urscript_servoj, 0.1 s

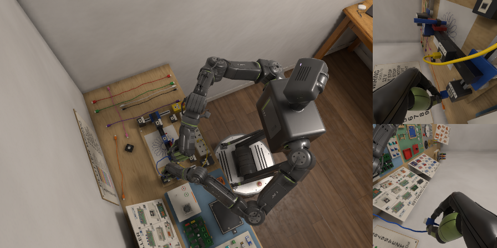R joints 109 2 -69 60 93 -59 -60, 587 146 486, 75 20 -64, -25 97 0, 6, tips 16 31 124, 16 59 126, 7 45 64, -10 43 57, -21 41 52. L joints 52 35 -58 93 34 -48 -30, 631 142 97, 67 28 -69, -36 93 3, 0, tips 15 -42 125, 17 -52 126, 6 -45 64, -10 -42 58, -21 -41 53. Torso joints 464. Base. Camera 609 400 1424, -10 -37 -92, -98 18 3
servoj([1.9070, 0.0361, -1.1998, 1.0389, 1.6217, -1.0218, -1.0395]) # right
rq_move(240) # right
set_thumb([0.016, 0.031, 0.124]) # right
set_index([0.016, 0.059, 0.126]) # right
set_middle([0.007, 0.045, 0.064]) # right
set_ring([-0.010, 0.043, 0.057]) # right
set_little([-0.021, 0.041, 0.052]) # right
servoj([0.9109, 0.6170, -1.0174, 1.6308, 0.5988, -0.8388, -0.5296]) # left
rq_move(255) # left
set_thumb([0.015, -0.042, 0.125]) # left
set_index([0.017, -0.052, 0.126]) # left
set_middle([0.006, -0.045, 0.064]) # left
set_ring([-0.010, -0.042, 0.058]) # left
set_little([-0.021, -0.041, 0.053]) # left
set_torso([0.464])
set_base([0.000, 0.000, 0.0000])

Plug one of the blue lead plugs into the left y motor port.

servoj([1.9072, 0.0367, -1.1999, 1.0400, 1.6214, -1.0217, -1.0392]) # right
rq_move(255) # right
set_thumb([0.017, 0.039, 0.122]) # right
set_index([0.017, 0.050, 0.123]) # right
servoj([0.9124, 0.6173, -1.0166, 1.6329, 0.5997, -0.8419, -0.5294]) # left
set_thumb([0.015, -0.049, 0.123]) # left
set_index([0.017, -0.044, 0.123]) # left
set_middle([0.006, -0.045, 0.066]) # left
set_little([-0.021, -0.041, 0.054]) # left
set_base([0.000, 0.000, 0.0001])
